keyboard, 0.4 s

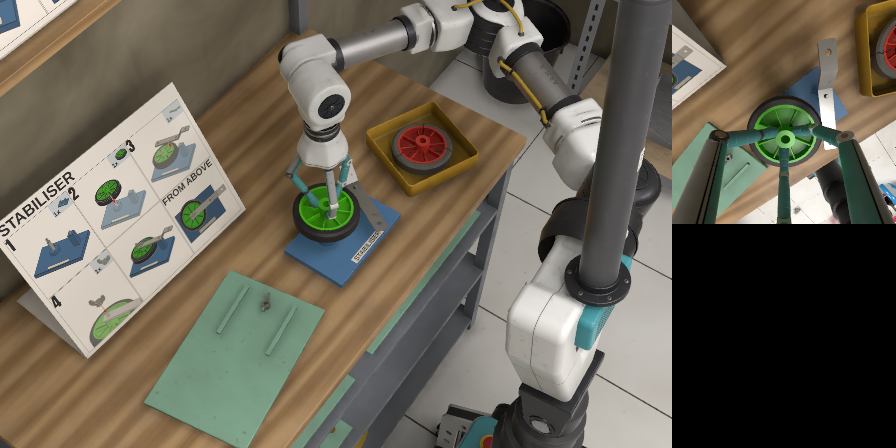R -22 1364 1009, 1 100 -1, 97 -2 -23, 21, tips 0 -15 198, 15 10 199, -15 9 199. Camera 2287, 0 82 58, 100 0 0

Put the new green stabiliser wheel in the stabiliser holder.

> f9 x14
